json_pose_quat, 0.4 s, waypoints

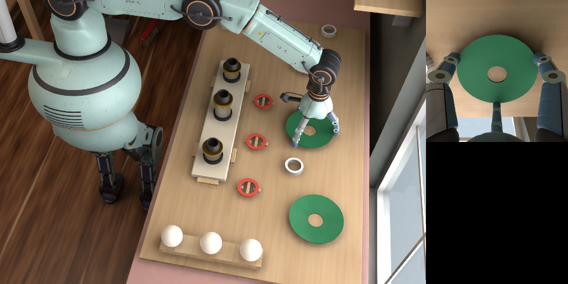R -71 -699 30, 0 0 -100, 87 -49 0, 136, tips 0 -76 148, 66 38 148, -65 37 148. Base. Camera -1001 -625 1187, 57 14 -81, 23 -97 -1
{"arm": {"position": [-0.071, -0.699, 0.030], "rotation": [0.001, 0.862, 0.507, -0.002], "gripper": 0.136, "thumb": [0.000, -0.076, 0.148], "index": [0.066, 0.038, 0.148], "middle": [-0.065, 0.037, 0.148]}, "base": [0.000, 0.000, 0.000]}

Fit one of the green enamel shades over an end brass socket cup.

{"arm": {"position": [-0.083, -0.681, 0.061], "rotation": [0.003, 0.862, 0.507, -0.001], "gripper": 0.121, "thumb": [0.000, -0.044, 0.152], "index": [0.027, 0.012, 0.151], "middle": [-0.026, 0.016, 0.151]}}
